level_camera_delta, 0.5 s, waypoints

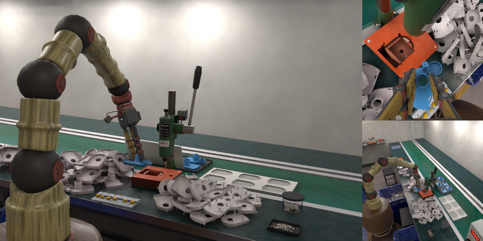R -150 452 1553, 31 94 -16, 46 -30 -84, 28. Base. Camera 596, 1 20 98, 100 -3 0

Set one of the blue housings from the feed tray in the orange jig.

R517536565541542478489 B500500500
